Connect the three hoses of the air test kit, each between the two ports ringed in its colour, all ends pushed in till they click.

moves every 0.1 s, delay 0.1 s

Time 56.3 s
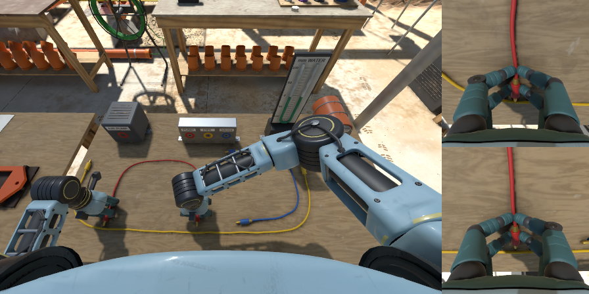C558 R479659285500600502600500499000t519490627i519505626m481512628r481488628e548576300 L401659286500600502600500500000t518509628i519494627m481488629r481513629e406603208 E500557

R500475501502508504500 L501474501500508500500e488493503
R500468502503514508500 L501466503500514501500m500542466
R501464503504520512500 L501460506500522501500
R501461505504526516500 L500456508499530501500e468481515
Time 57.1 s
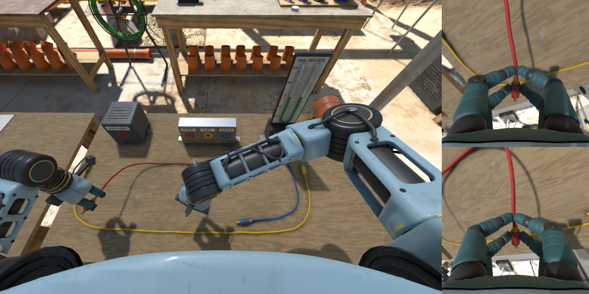C558 R478637288477597513587526459000t519490627i519505626m481512628r481488628e563571302 L400635290499600502589502454000t519509628i519494626m481488629r481513629e389592214 E500557

R500465508496532523500 L501466513498539502500
R499472510492532522500 L501476514498538504500
R497481513488532520500 L501486515498538506500
R496491516484532517500 L500496516497538508500
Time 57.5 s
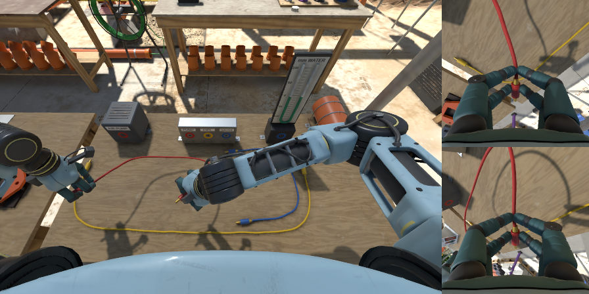C558 R477625291460589522559543432000t519490627i519504626m481512628r481488628e573574299 L400623294498600500561502421000t519509628i519494626m481489629r481513629e381584222 E500557

R495499518481532514500 L500503517496537510500
R495504519478532512500t500526484r500542466 L500507518496537510500
R496507519478531511500 L501507518495535510500
R497507517480528509500 L502507515495532509500e489455533
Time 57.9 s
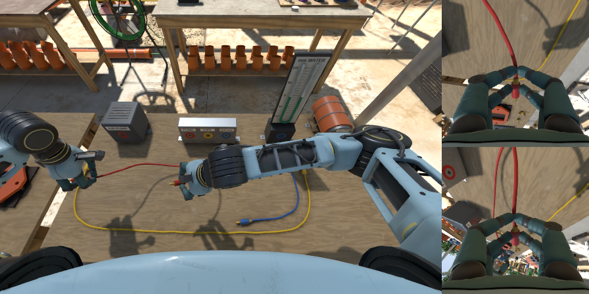C558 R474622298451585521514531406000t519490627i519504626m481512628r481488629e577580296 L400623301486599499514501401000t519509628i519494626m481489629r481513629e375573232 E500557

R497507515482525508500t500526483 L500505513494528508500e495476527
R496507515481525507500i500466471 L499507513493528508500
R495509517479528508500 L501509515492531508500
R495512519477531508500 L502513517490535509500
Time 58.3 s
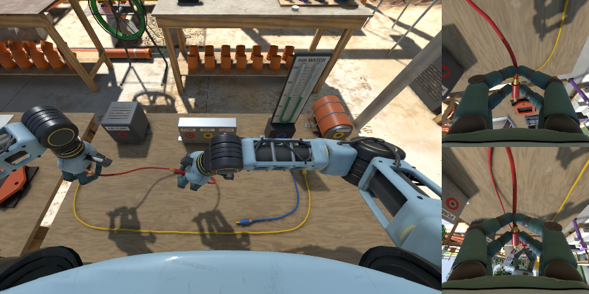C558 R473625304449584516479506402000t519491627i519504626m481512628r481488629e577586292 L399625306474597499477493403000t519509628i519495626m481489629r481513629e372564242 E500557

R495515520476532508500 L503515518488536510500
R496517520475532507500 L502517519487536511500
R496519520475531507500 L502518518486535511500
R495519520475531507500 L502519518485534511500
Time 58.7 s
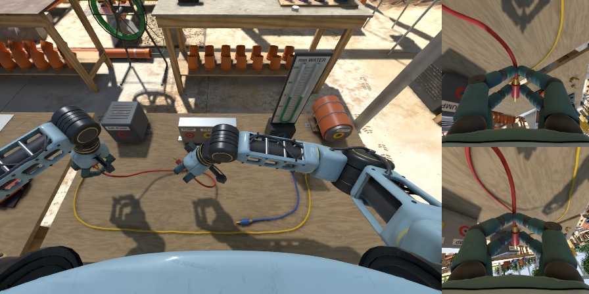C558 R471629310447584512449480416000t519491627i519504626m481512628r481488629e575591289 L399629312465594499444478420000t519509628i519495626m481489629r481513629e378577249 E500557

R495519520475532506500 L501519517484534510500
R495519521475530505500 L501518519483532510500
R496519522477528504500 L501518520484529509500e515509524
R497518524480524503500 L502517523486524508500
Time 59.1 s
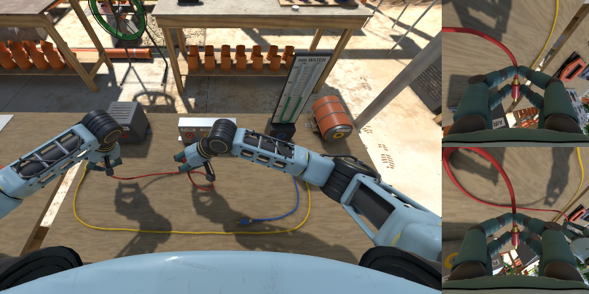C558 R468637318444583506424451458000t519491627i519504626m481512628r481488629e570597286 L399637319451587499420455460000t519509628i519495626m481488629r481513629e383583257 E500557

R499517527484520503500 L502516526488520507500
R500514527488515502500 L501514526491515505500
R501512526491511501500 L501512525493511503500m500542465
R501509521494507501500 L501509520496507502500
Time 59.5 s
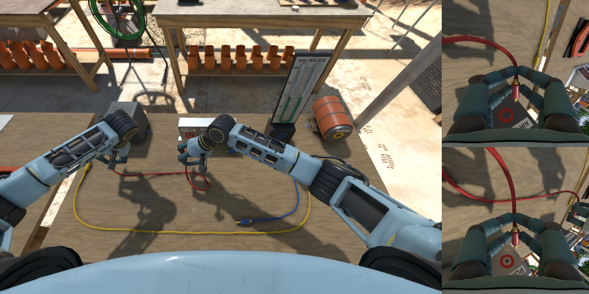C558 R467644328442582502419443491000t519491627i519504626m481512628r481488629e564598285 L398643328443582498418443490000t519509628i519495626m481488629r481513629e389587265 E500557

R501506516497505501500 L501506515498505501500
R501503509499503500500 L501504508499503501500
hold
hold
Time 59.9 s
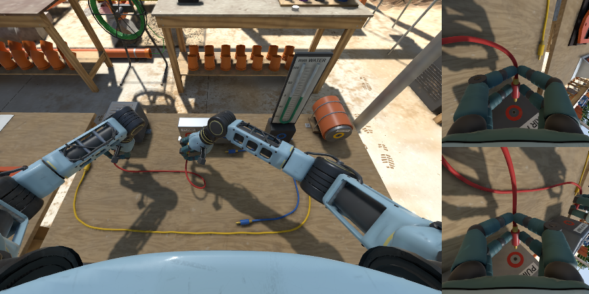C558 R467647334442581501419442500000t518491628i519504626m481512628r481488629e560597286 L398646335442581499419442498000t519510628i519495626m481488629r481513629e393588269 E500557

hold
R501499501 L501499502
R501499505500501500500i500467472 L501499505
R501499509 L502499509t500473482
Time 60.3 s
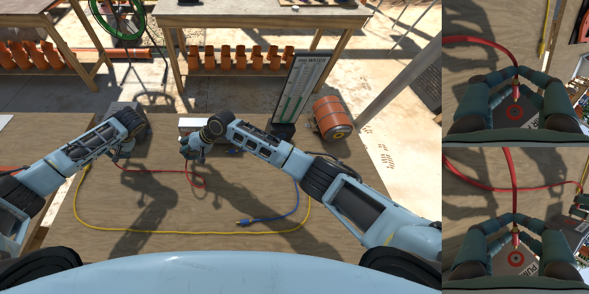C558 R467647335442582501418442500000t518491628i519504626m481512628r481488629e559597287 L398646336441581499419441499000t519510628i519495626m481488629r481513629e393588270 E500557

R502499512 L502499512
R502499512500501501500 L502499513
R501498512 L502499512
R501499510 L502500510
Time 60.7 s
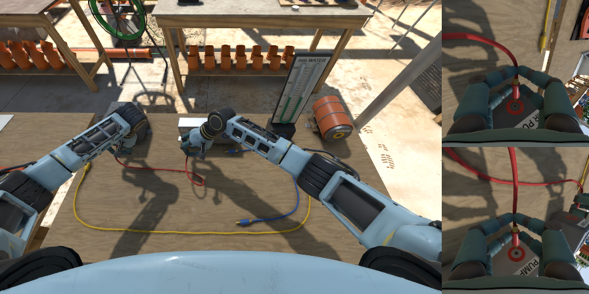C558 R467647339442581502419442501000t518491628i519504626m481512628r481488629e557596288 L399646339442581499419442499000t519510628i519495626m481488629r481513629e396589273 E500557

R501499509 L501499509
R501499508 L501499509
R501499508 L501499508
R501499507 L501499507
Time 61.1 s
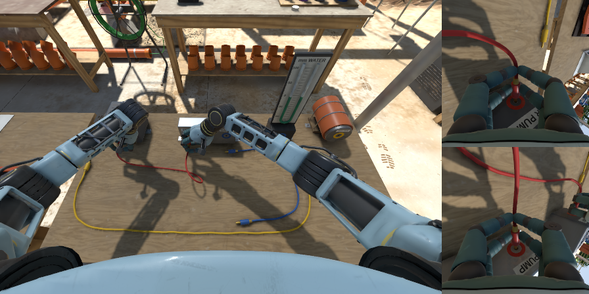C558 R467647343442581502419442502000t518490628i519504626m481512628r481488629e555594289 L399647344442581499419442499000t519510628i519495626m481488629r481513629e398589275 E500557

R502499505 L501499505
hold
L501499503
hold
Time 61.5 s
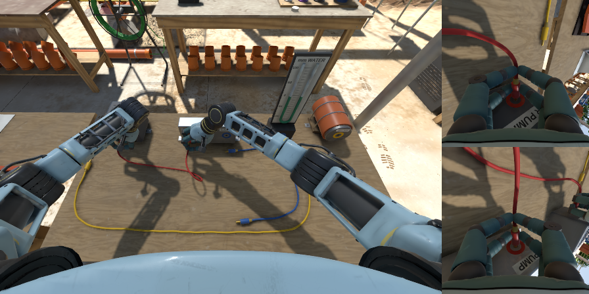C557 R467646345442581502419442502000t518490628i519504626m481512628r481488629e554594291 L399646346442581499419442498000t519510628i519495626m481489629r481513629e400589278 E500557

hold
hold
R501500506 L501499506
R501500509 L501499509
R501500512 L501499513
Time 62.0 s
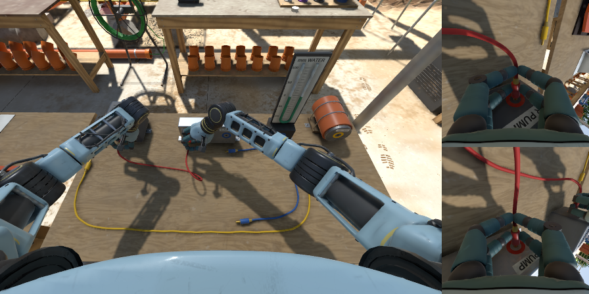C557 R467646346442581502419442501000t518490628i519504626m481512628r481488629e553593291 L399646347441581499419441499000t519510628i519495626m481489629r481513629e400589279 E500557

R501500513 L501500513
R502500515 L501499515
R502501517 L501500518
R502501517r500543465
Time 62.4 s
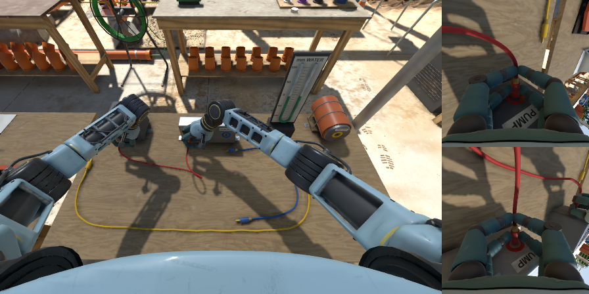C557 R467646350442581501419442501000t518490628i519504626m481511628r481487629e550592294 L398646350441581498419441499000t519510628i519495626m481488629r481512629e402589283 E500557

R501501516501501500500
hold
hold
R502501508 L502500508
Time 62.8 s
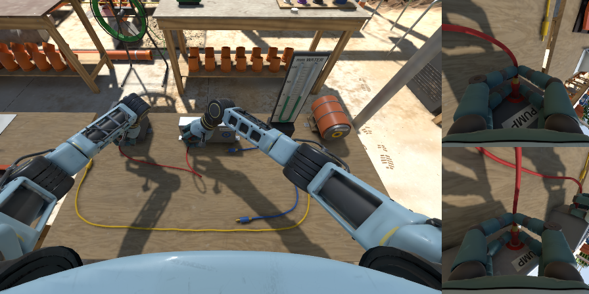C557 R467646351442581501419442502000t518490628i519504626m481511628r481487629e548591295 L398646352441581498419441499000t519510628i519495626m481488629r481512629e404589285 E500557

R502501503 L502500503
R502501499 L502500499
R502501495 L502500495
R502501495 L502500495
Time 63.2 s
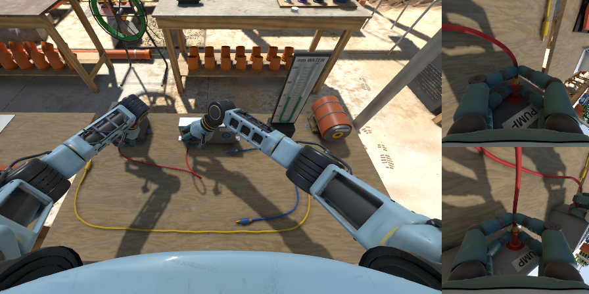C557 R467646348442581502419442502000t518490628i519504626m481512629r481487629e551592292 L399646349441581499419441498000t519510628i519495626m481488629r481513629e402589281 E500557

hold
R502500496
hold
hold
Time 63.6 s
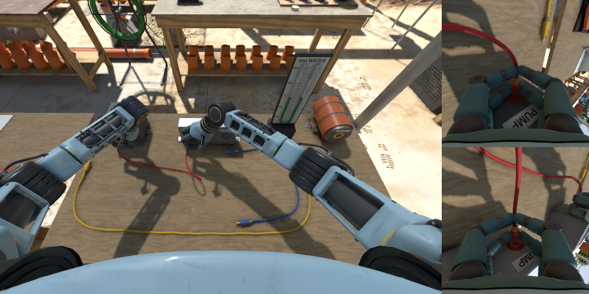C558 R467646346442581503419441502000t518490628i519504626m481512629r481488629e553593290 L399646347441581499419441498000t519510628i519495626m481489629r481513629e401588278 E500557

R502500498 L502499498i500534471m500541465
R502500499t500519490i500476484m500467479r500534478 L502499500t500481489i500525482m500533477r500466477
Rt500502499i500498499m500490495r500511495 Lt500498499i500503499m500510495r500488495
Rt500489503i500516505m500508502r500492502 Lt500511503i500485505m500491502r500507502
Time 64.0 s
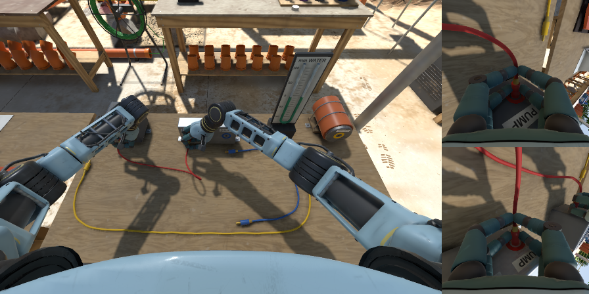C558 R467646346442581503419442502000t518490628i519504626m481512629r481487629e553593290 L399646347441581499419441498000t519510628i519495626m481488629r481513629e401588278 E500557

R502499498t500486503i500520505m500511502r500490502 L503497498t500514503i500481505m500489502r500510502
R503498498t500486503i500522505m500512502r500489502 L505494497t500514503i500479505m500488502r500510502
R505494498t500494501i500512502m500507501r500493501 L508488495500500499500t500506501i500489502m500493501
R507491497t500499500i500503500m500502500r500498500 L510482492500500497500t500501500i500497500m500498500r500502500
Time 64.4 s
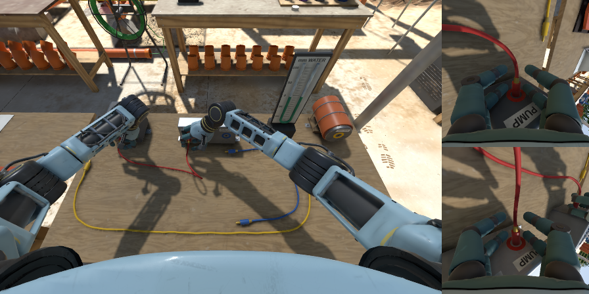C558 R468646346442581502419442502030t519477631i519523631m481522631r481478631e553593290 L400645347442581499419442499030t519523631i519478631m481478631r481522631e401588278 E500557

R508488495t500501500i500499500 L511474485500500492500t500499500
R510487494i500498500m500499500 L511469478501499487500
R509486493500500499500 L514467471502497482500i500501500
R508484491501500499500 L519469466504493479500
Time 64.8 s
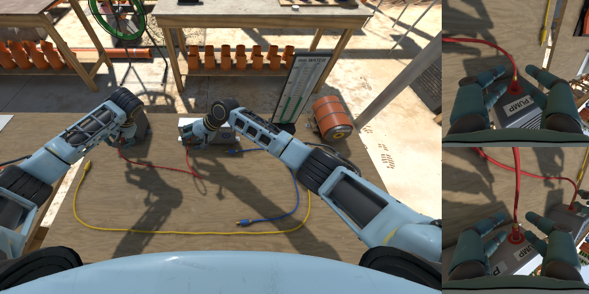C558 R470642345442581503419442502030t519477631i519523631m481523631r481477631e556593290 L403637342451587500413451498030t519523631i519477631m481477631r481523631e396587275 E500557

R506482487502501498500 L528475464505488479500
R505481484504501497500 L538482465506484481500e484492483
R504480481505502495500 L547488466505480484500e488490491
R505479479506501495500 L552492467505478486500e491490496
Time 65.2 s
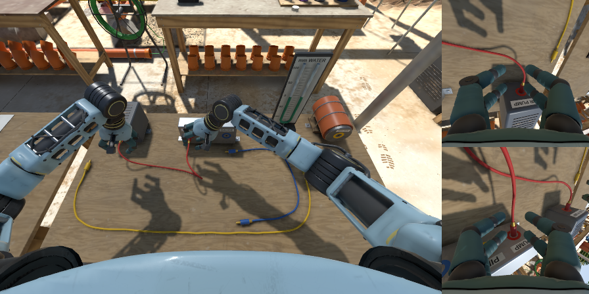C558 R472636341445583506417444501029t519477631i519523631m481523631r481477631e562593290 L415629330473596502405473482029t519523631i519477631m481477631r481523631e388585266 E500557

R508480480507501494500 L554494467504476486500e497496498
R512483481507500494500 L555495467503475486500e501504498
R518487483507500494500 L555495467502475486500e504506500
R524490484507499494500 L555495467501475486500e505507502
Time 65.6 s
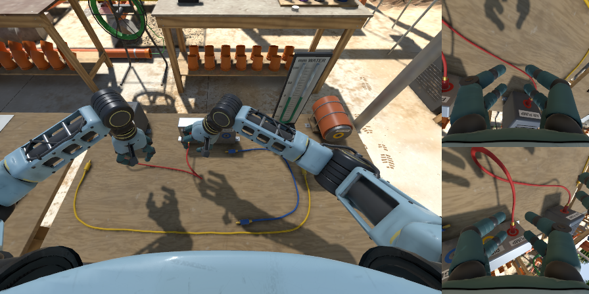C558 R474630335450586513413450498029t519477631i519523631m481523631r481477631e567593289 L431627320486599502410488458029t519523631i519477631m481477631r481523631e386583265 E500557

R528492486507499494500 L555495467500475487500
R529493486508498494500 L556496467500475487500
R529493486508499494500 L556498468499475487500
R529494486508498493500 L556501469498475486500
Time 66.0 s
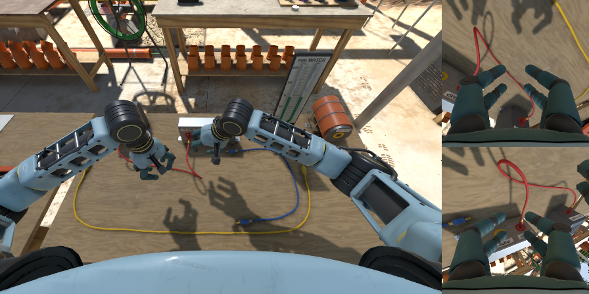C558 R484627330457587522410457492029t519477631i519523631m481523631r481477631e576592288 L453625308503600502429503430029t519523631i519477631m481477631r481523631e389586265 E500557

R529496489507499493500 L555506470496476486500
R527500492507498493500 L555510471495476487500
R526505496507499494500 L555513472495477487500
R525509500507499494500e518494493 L555515472495477488500
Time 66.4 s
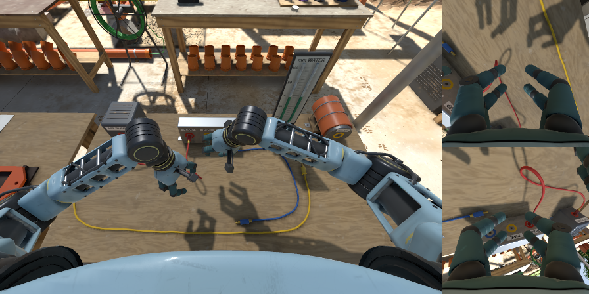C558 R493626327463588529407465487029t519477631i519523631m481523631r481477631e584591285 L470627299516599501450509414029t519523631i519477631m481477631r481523631e396596265 E500557

R524512503507499494500 L555516471494477487500
R523514505507498494500 L554516470494477487500
R523516506507499493500 L554516469494477487500
R522517507506499494500 L553515469494478487500
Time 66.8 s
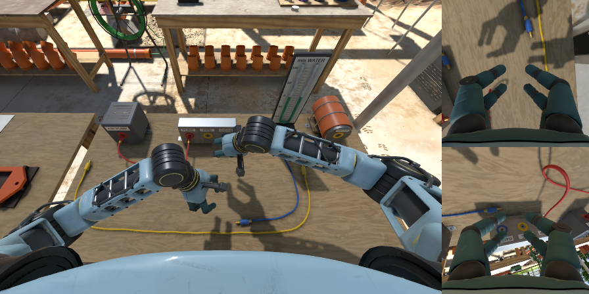C558 R503630328469588537405474482029t519477631i519523631m481523631r481477631e590590282 L492634288532595501481507402029t519523631i519477631m481477631r481523631e406606261 E500557

R521516507506499494500 L549513470494480487500
R519513507505499495500 L543511473494483489500
R514509506504499496500 L533509480496487491500
R510506504503500497500 L522507486497491494500
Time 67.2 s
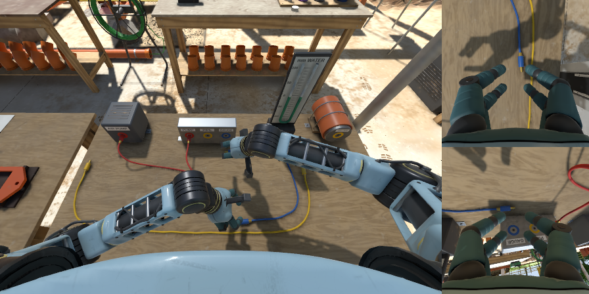C558 R510636331475587542404482480029t519477631i519523631m481523631r481477631e594589280 L509638278544590503506500400029t519523631i519477631m481477631r481523631e416613252 E500557

L511504493
R501501500 L504501497499498498500
hold
hold
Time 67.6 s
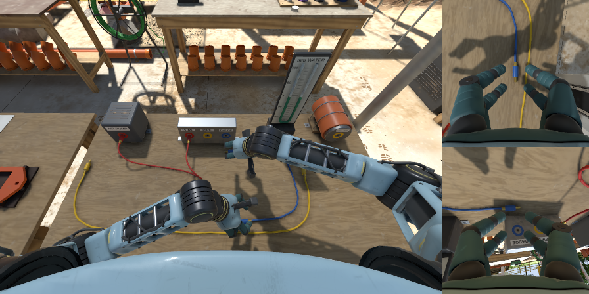C558 R512637332476587544403484479029t519477631i519523631m481523631r481477631e595589279 L513639276548588504512498401029t519523631i519477631m481477631r481523631e419615248 E500557

hold
hold
hold
R499499499 L498500498
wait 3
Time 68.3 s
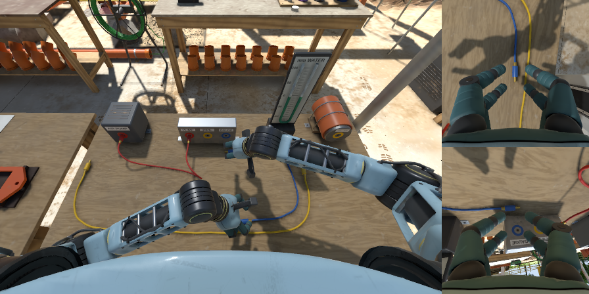C558 R512637332476587544403484479029t519477631i519523631m481523631r481477631e595589279 L513639276548588504512498401029t519523631i519477631m481477631r481523631e419615248 E500557

R499500499
hold
R499500499499500500500
R499503502497500498500
R498506506493501496500
R496513512486501493500
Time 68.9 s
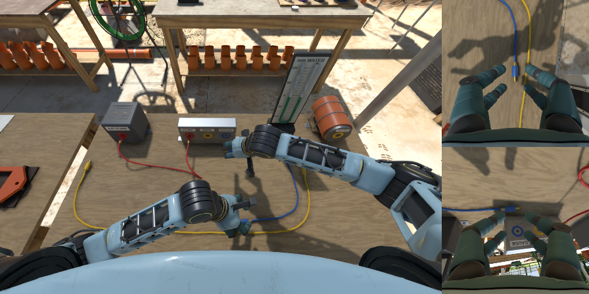C558 R512638333477588542403485480029t519477631i519523631m481523631r481477631e595589279 L513639276548588504512498401029t519523631i519477631m481477631r481523631e419615248 E500557

R494519516480502490500
R493523519475502488500
R492525519475502487500
R493524519478502489500
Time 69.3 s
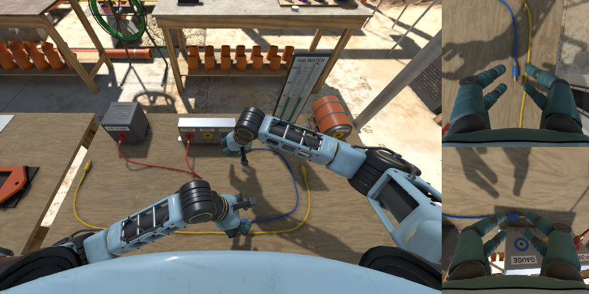C558 R510645338489598519401492485029t519477631i519523631m481523631r481477631e584589287 L513639276548588504512498401029t519523631i519477631m481477631r481523631e419615248 E500557

R495523518484502491500
R498520513491501494500
R500518506496500497500
R501516501
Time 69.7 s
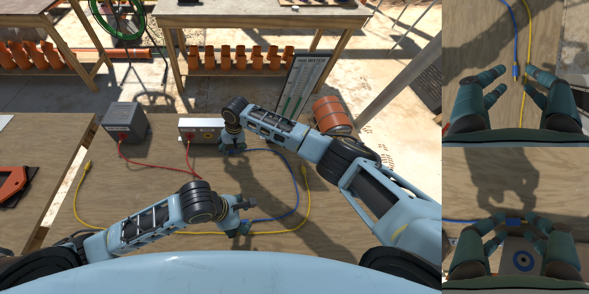C558 R509653344500600500401500487029t519477631i519523631m481523631r481477631e567588293 L513639276548588504512498401029t519523631i519477631m481477631r481523631e419615248 E500557

R501513499
R501508496
R500504492
R500501486
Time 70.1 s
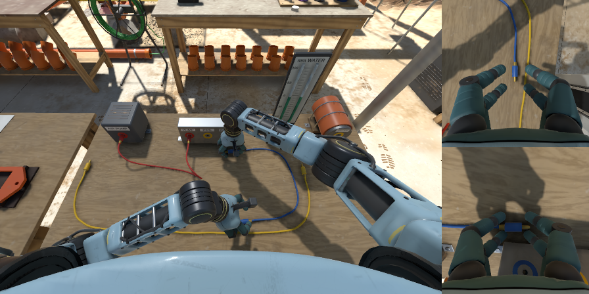C558 R509658344500600500401500487029t519477631i519523631m481523631r481477631e564589293 L513639276548588504512498401029t519523631i519477631m481477631r481523631e419615248 E500557

R501500480
R500499477 L500500499
R501497477
R500491481
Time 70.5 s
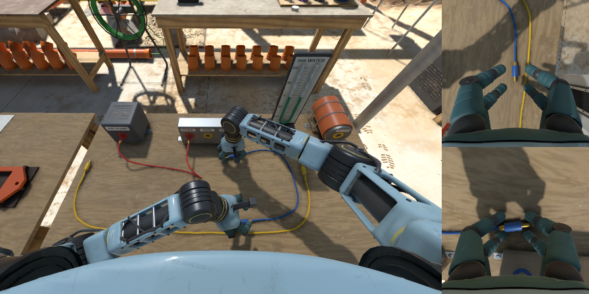C558 R509658337500600500401500487029t519477631i519523631m481523631r481477631e568591291 L513639276548588504512498401029t519523631i519477631m481477631r481523631e419615248 E500557

R500485486500499500500
R501480491502494501500
R503479493504487502500
R505482492508478502500
